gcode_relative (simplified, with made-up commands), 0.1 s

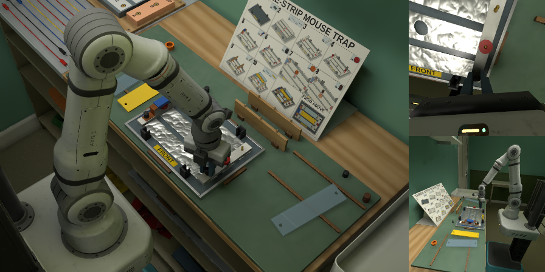R 378 -54 65, 0 0 -100, 37 -93 0, 15. Base. Camera -121 -663 1181, 39 49 -78, 77 -63 -1

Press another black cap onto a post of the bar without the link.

G91 G1 X0.3 Y0.1 Z-2.1 A0.0 B0.0 C0.0 S7.0
